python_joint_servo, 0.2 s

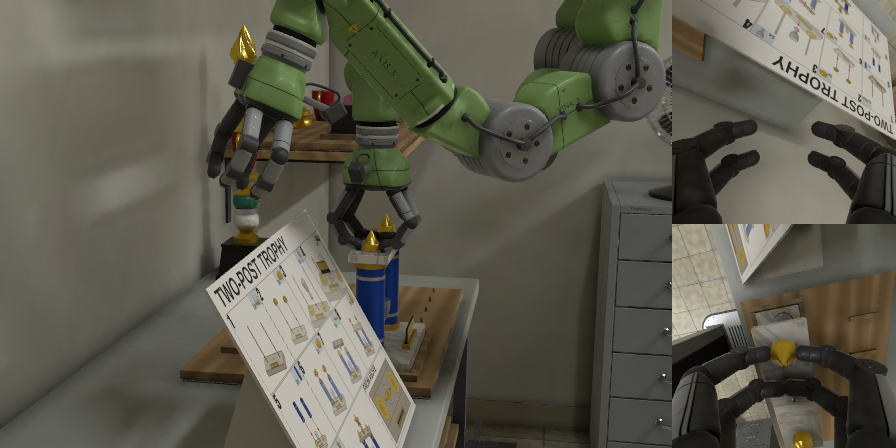R joints -49 22 12 84 106 163 164, 394 159 948, 0 0 -100, 99 -16 0, 21, tips 19 -19 131, 18 19 131, -18 6 126, -18 -6 125. L joints 33 2 52 81 125 144 30, 507 471 1084, 35 19 -92, -49 87 -1, 54, tips 18 35 134, 18 -35 134, -18 -34 134, -18 35 134. Torso joints 777. Base. Camera 157 1587 1270, 20 -96 -19, -98 -20 0
right.servo_j([-0.851, 0.383, 0.206, 1.474, 1.856, 2.847, 2.867])
right.gripper.move(0.021)
right.move_thumb(0.019, -0.019, 0.131)
right.move_index(0.018, 0.019, 0.131)
right.move_middle(-0.018, 0.006, 0.126)
right.move_ring(-0.018, -0.006, 0.125)
left.servo_j([0.584, 0.028, 0.911, 1.416, 2.174, 2.522, 0.523])
left.gripper.move(0.054)
left.move_thumb(0.018, 0.035, 0.134)
left.move_index(0.018, -0.035, 0.134)
left.move_middle(-0.018, -0.034, 0.134)
left.move_ring(-0.018, 0.035, 0.134)
torso.move(0.777)
base.move(0.000, 0.000, 0.000)

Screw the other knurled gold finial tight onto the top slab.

right.servo_j([-0.849, 0.386, 0.203, 1.470, 1.862, 2.841, 2.859])
right.gripper.move(0.023)
right.move_index(0.018, 0.020, 0.131)
right.move_middle(-0.018, 0.007, 0.125)
right.move_ring(-0.018, -0.007, 0.125)
left.servo_j([0.584, 0.029, 0.910, 1.416, 2.175, 2.521, 0.523])
left.move_middle(-0.018, -0.034, 0.133)
left.move_ring(-0.018, 0.034, 0.134)
